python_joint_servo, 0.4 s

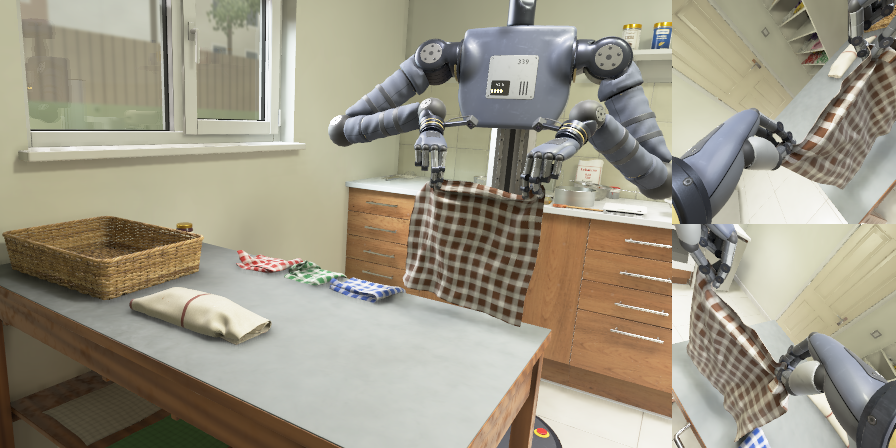R joints 22 49 -58 143 5 -77 58, 391 -117 318, 20 6 -98, 94 28 21, 0, tips 20 49 121, 22 59 126, 7 49 123, -11 43 56, -22 42 51. L joints 5 29 -25 134 22 -73 14, 432 107 318, 18 -11 -98, -85 48 -21, 0, tips 20 -51 121, 28 -55 126, 5 -39 118, -11 -43 56, -22 -42 51. Torso joints 931. Base. Camera 1599 169 463, -89 -40 -21, -42 91 4
right.servo_j([0.390, 0.856, -1.007, 2.490, 0.080, -1.343, 1.009])
right.gripper.move(0.000)
right.move_thumb(0.020, 0.049, 0.121)
right.move_index(0.022, 0.059, 0.126)
right.move_middle(0.007, 0.049, 0.123)
right.move_ring(-0.011, 0.043, 0.056)
right.move_little(-0.022, 0.042, 0.051)
left.servo_j([0.086, 0.503, -0.439, 2.343, 0.379, -1.283, 0.238])
left.gripper.move(0.000)
left.move_thumb(0.020, -0.051, 0.121)
left.move_index(0.028, -0.055, 0.126)
left.move_middle(0.005, -0.039, 0.118)
left.move_ring(-0.011, -0.043, 0.056)
left.move_little(-0.022, -0.042, 0.051)
torso.move(0.931)
base.move(0.000, 0.000, 0.000)

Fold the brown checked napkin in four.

right.servo_j([0.402, 0.813, -1.019, 2.480, 0.069, -1.375, 0.998])
right.move_thumb(0.020, 0.075, 0.105)
right.move_index(0.020, 0.036, 0.116)
right.move_middle(0.005, 0.039, 0.116)
right.move_ring(-0.010, 0.043, 0.056)
right.move_little(-0.021, 0.041, 0.052)
left.servo_j([0.095, 0.531, -0.405, 2.361, 0.426, -1.298, 0.236])
left.move_thumb(0.020, -0.075, 0.105)
left.move_index(0.019, -0.035, 0.117)
left.move_middle(0.005, -0.038, 0.115)
left.move_ring(-0.010, -0.042, 0.057)
left.move_little(-0.022, -0.041, 0.051)
base.move(0.000, 0.000, -0.001)
